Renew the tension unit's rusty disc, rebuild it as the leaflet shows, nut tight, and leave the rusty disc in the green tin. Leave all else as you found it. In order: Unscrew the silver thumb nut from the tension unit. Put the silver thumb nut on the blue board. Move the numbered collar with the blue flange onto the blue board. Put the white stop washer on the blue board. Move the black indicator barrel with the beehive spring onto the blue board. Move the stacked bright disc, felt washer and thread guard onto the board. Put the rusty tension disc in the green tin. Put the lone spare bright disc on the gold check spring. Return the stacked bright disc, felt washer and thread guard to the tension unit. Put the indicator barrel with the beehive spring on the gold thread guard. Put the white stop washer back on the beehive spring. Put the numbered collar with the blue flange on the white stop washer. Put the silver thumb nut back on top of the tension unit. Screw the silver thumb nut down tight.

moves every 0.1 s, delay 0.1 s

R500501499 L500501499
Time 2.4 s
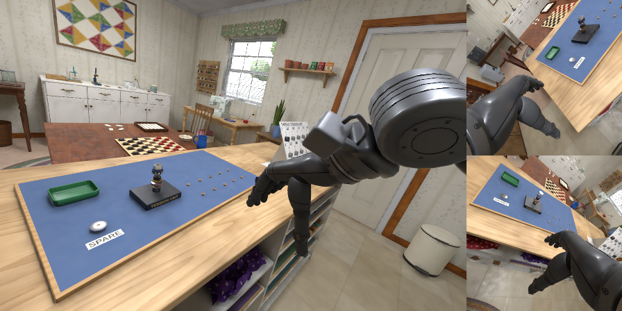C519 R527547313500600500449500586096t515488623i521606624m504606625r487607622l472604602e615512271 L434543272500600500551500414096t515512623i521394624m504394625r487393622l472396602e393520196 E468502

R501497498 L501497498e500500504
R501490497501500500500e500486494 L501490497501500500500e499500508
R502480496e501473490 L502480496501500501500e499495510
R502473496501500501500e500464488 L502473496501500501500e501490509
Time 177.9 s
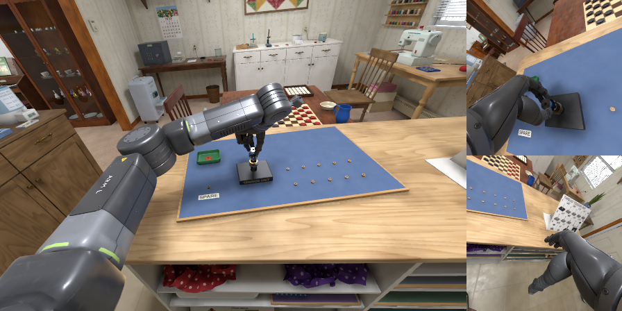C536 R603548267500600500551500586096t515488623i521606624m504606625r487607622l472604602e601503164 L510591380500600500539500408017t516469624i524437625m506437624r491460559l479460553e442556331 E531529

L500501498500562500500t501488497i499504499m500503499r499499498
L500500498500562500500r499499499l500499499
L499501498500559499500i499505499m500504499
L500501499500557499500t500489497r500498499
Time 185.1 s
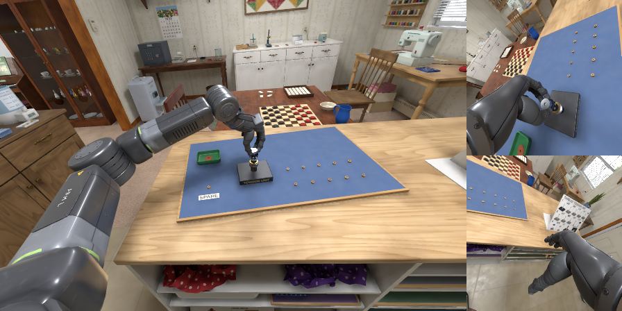C536 R603548267500600500551500586096t515488623i521606624m504606625r487607622l472604602e601503164 L510592380499600500419499441018t516470624i524437625m506436625r490458558l478459552e424561327 E531529

L500500499500553499500
L500500499500552499500t498495499i500504499e543499511
L500500498500547499500i500503499m500503499r500500501
L500500498500533499500t499497499i500502499m500502499
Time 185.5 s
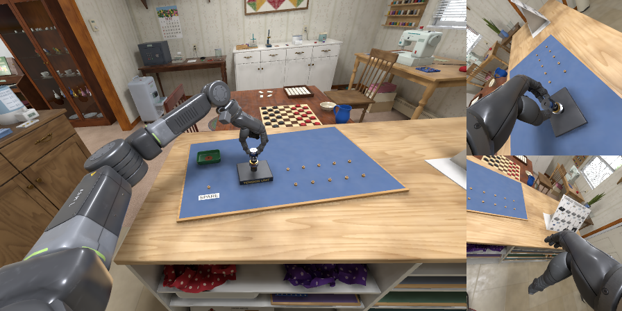C536 R603548267500600500551500586096t515488623i521606624m504606625r487607622l472604602e601503164 L510592380500600500400500506018t516470624i524437625m506436625r490457557l478459552e435561330 E531529

L500500498500505500500t500499500i499501500m500501500r500500499
L500500498500478501500t500501500i499499500m500499500r500500499
L499500498500458501500t500501500i500498500m500498500
L499500498500450500500t500502500i500498500m500498500e471498493
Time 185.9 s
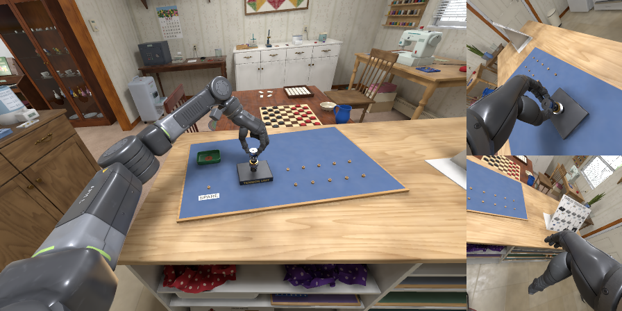C536 R603548267500600500551500586096t515488623i521606624m504606625r487607622l472604602e601503164 L510592380499600500400499506021t516471624i524436626m506435625r490457557l478459552e431562329 E531529

L500500497500447499500t500503500i500498500m500498500
L501500497500448499500t500503500i499497500m500497500
L502500497500448499500m500497500e502500501
L502500498500446500500t500502500i500497500r500502502l500500502e513506504
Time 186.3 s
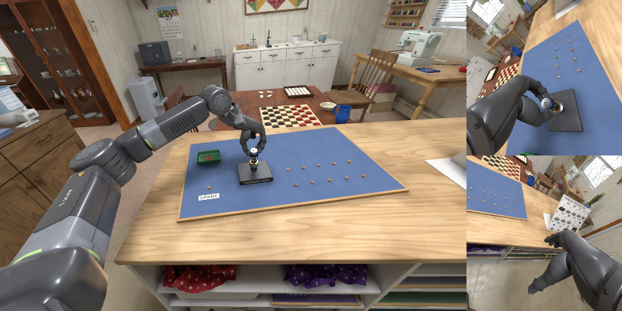C536 R603548267500600500551500586096t515488623i521606624m504606625r487607622l472604602e601504164 L510592380500600500419500441027t516474624i523432626m506432625r490457557l478459552e423560327 E531529

L502501498500444500500r500501504l500500503
L501501498500441500500t499501500l501502505
L501500498500439500500t499495500i500506500m500505500r500501507l501502506
L501500498500437501500i500506500
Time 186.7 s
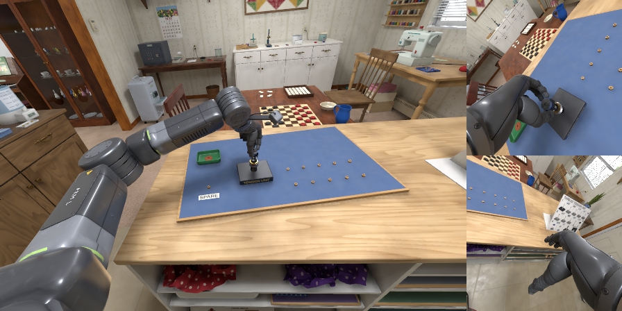C536 R603548267500600500551500586096t515488623i521606624m504606625r487607622l472604602e601503164 L510592380501600500482500402030t515475624i524430626m506431625r490459561l479460556e433561330 E531529

L501500498500441501500i500505500m500505500e557496507
L501501497500449501500t500496499i500502499m500501499e552492504
L500500498500468501500t502491497i499504498m500503498r500499498l500500498e533488501
L500501498499498501500t502487496i499505498m500504498r500500497l501500497
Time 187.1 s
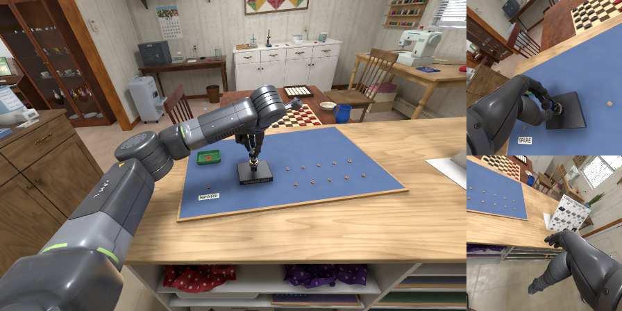C536 R603548267500600500551500586096t515488623i521606624m504606625r487607622l472604602e601503164 L511592380501600501552500415021t514472624i524436625m506436625r490460566l479461560e450558332 E531529

L499500498499526501500t502486496i499506499m500506498r500500497
L498500498499546501500t501484495i499507498m500507497r500500497l501499497
L499500498500557500500t501483495i499508498m500508497r500500497
L499500498500561500500t500483495r500500497l500500498
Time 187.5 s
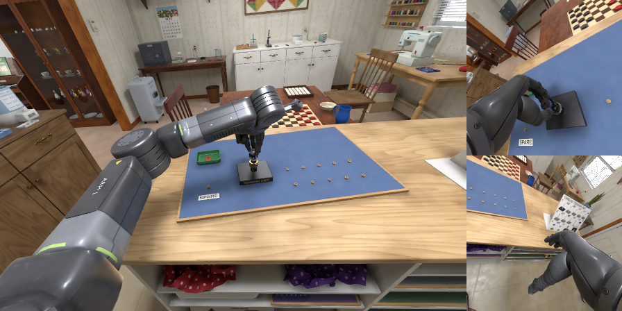C536 R603548267500600500551500586096t515488623i521606624m504606625r487607622l472604602e601503164 L511592380500600500518500402017t516470624i523438625m506437624r490460562l479460556e437558330 E531529

L499500498500561500500t500484495i499506498m500507498r500500497l500500498
L499500498500560500500t499486496m500506498l500500498
L499500498500557499500t499488497i500505499r500499497l500499498
L499500499500556499500t499490497m500505498l500499498
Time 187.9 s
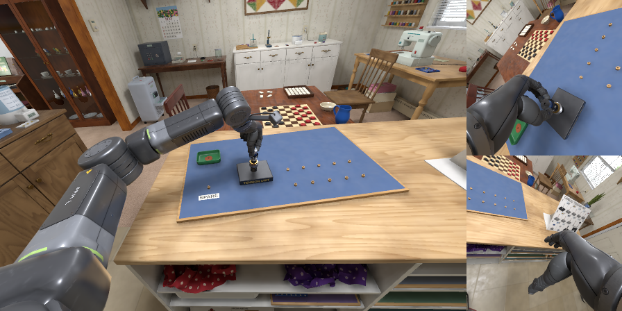C536 R603548267500600500551500586096t515488623i521606624m504606625r487607622l472604602e601503164 L510592380499600500442499418017t515469624i523438625m506436625r490460559l479460553e425561327 E531529

L499500499500555499500t499491498i500504499m500504499
L499500499500554499500t499493498i499503499r499499499l500499499e522504507
L499500499500554499500t499494498i499502499m500503499l500499499
L500500499500551499500t498495499r500498499
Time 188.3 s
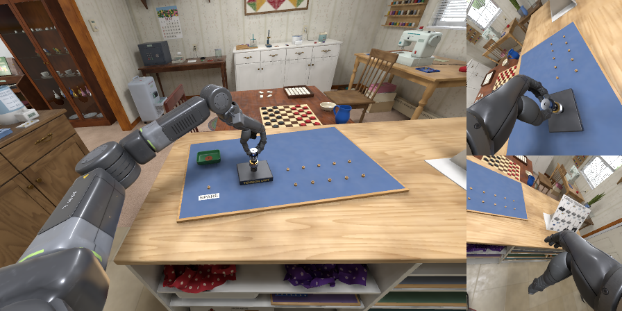C536 R603548267500600500551500586096t515488623i521606624m504606625r487607622l472604602e601504164 L510591380499600500403499477018t515470624i524437625m506436625r490459557l478459551e429562329 E531529

L500500498500546499500t498496499
Lt499498500i500502500m500502500r500499500
L500500498500500499500t500499500i500500501m500500501r500501500
L500500498500474500500t500500499i500499500m500499500e484501497
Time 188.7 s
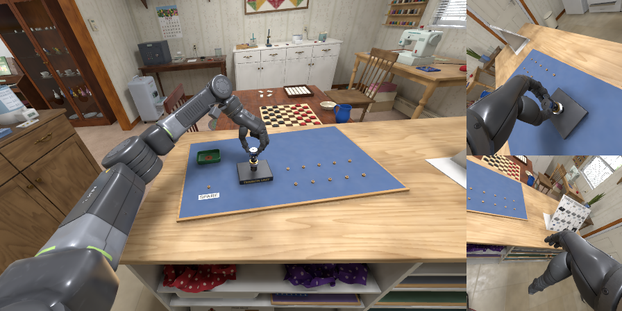C536 R603548267500600500551500586096t515488623i521606624m504606625r487607622l472604602e601503164 L510591380500600500403500525019t515471624i524437625m506436625r490457556l478458551e437562330 E531529

L500501498500457500500t500501500i500498500m500498500
L500501498500450500500t500502499i500498499m500498499
L500501498500448500500t500503500i500497500m500497500
L501500497500448500500t500503500i500497500m500497500
